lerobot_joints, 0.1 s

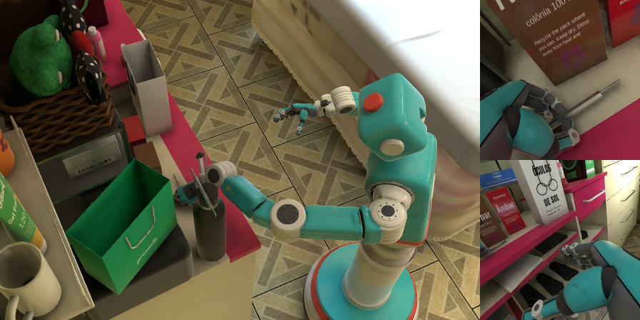R joints 11 40 4 144 -138 58 -90, 359 -112 811, 37 86 -36, 91 -41 -3, 63, tips 10 -8 81, 14 69 82, 3 70 83, -8 70 80, -19 69 68. L joints 96 21 -85 51 47 -63 96, 572 138 749, 30 -28 -91, -67 -74 0, 1, tips 11 -21 71, 12 -35 72, 4 -29 45, -6 -27 40, -14 -26 36. Torso joints 153. Camera 223 835 2095, 15 -52 -84, -96 -29 1
{"right_j1.pos": 10.9, "right_j2.pos": 40.3, "right_j3.pos": 3.7, "right_j4.pos": 144.3, "right_j5.pos": -137.7, "right_j6.pos": 58.1, "right_j7.pos": -90.0, "right_grip.pos": 100, "right_thumb_x.pos": 9.8, "right_thumb_y.pos": -7.6, "right_thumb_z.pos": 81.3, "right_index_x.pos": 13.9, "right_index_y.pos": 69.4, "right_index_z.pos": 82.1, "right_middle_x.pos": 2.6, "right_middle_y.pos": 69.8, "right_middle_z.pos": 82.7, "right_ring_x.pos": -8.3, "right_ring_y.pos": 70.1, "right_ring_z.pos": 80.3, "right_little_x.pos": -18.6, "right_little_y.pos": 68.6, "right_little_z.pos": 67.6, "left_j1.pos": 95.7, "left_j2.pos": 20.8, "left_j3.pos": -84.7, "left_j4.pos": 51.3, "left_j5.pos": 47.4, "left_j6.pos": -62.6, "left_j7.pos": 96.2, "left_grip.pos": 2, "left_thumb_x.pos": 11.4, "left_thumb_y.pos": -21.0, "left_thumb_z.pos": 71.4, "left_index_x.pos": 12.3, "left_index_y.pos": -35.0, "left_index_z.pos": 72.4, "left_middle_x.pos": 4.0, "left_middle_y.pos": -28.9, "left_middle_z.pos": 44.6, "left_ring_x.pos": -6.3, "left_ring_y.pos": -27.3, "left_ring_z.pos": 40.1, "left_little_x.pos": -14.0, "left_little_y.pos": -26.1, "left_little_z.pos": 36.1, "t1.pos": 152.9}

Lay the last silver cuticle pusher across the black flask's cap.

{"right_j1.pos": 10.8, "right_j2.pos": 40.3, "right_j3.pos": 3.7, "right_j4.pos": 144.4, "right_j5.pos": -137.7, "right_j6.pos": 58.1, "right_j7.pos": -90.0, "right_grip.pos": 100, "right_thumb_x.pos": 9.8, "right_thumb_y.pos": -7.6, "right_thumb_z.pos": 81.3, "right_index_x.pos": 13.9, "right_index_y.pos": 69.4, "right_index_z.pos": 82.1, "right_middle_x.pos": 2.6, "right_middle_y.pos": 69.8, "right_middle_z.pos": 82.7, "right_ring_x.pos": -8.3, "right_ring_y.pos": 70.0, "right_ring_z.pos": 80.3, "right_little_x.pos": -18.6, "right_little_y.pos": 68.6, "right_little_z.pos": 67.6, "left_j1.pos": 96.7, "left_j2.pos": 21.1, "left_j3.pos": -84.2, "left_j4.pos": 51.9, "left_j5.pos": 47.9, "left_j6.pos": -63.8, "left_j7.pos": 95.5, "left_grip.pos": 0, "left_thumb_x.pos": 11.5, "left_thumb_y.pos": -24.0, "left_thumb_z.pos": 70.5, "left_index_x.pos": 12.5, "left_index_y.pos": -31.8, "left_index_z.pos": 70.7, "left_middle_x.pos": 3.9, "left_middle_y.pos": -28.9, "left_middle_z.pos": 44.5, "left_ring_x.pos": -6.3, "left_ring_y.pos": -27.5, "left_ring_z.pos": 40.1, "left_little_x.pos": -14.0, "left_little_y.pos": -27.0, "left_little_z.pos": 35.4, "t1.pos": 152.9}
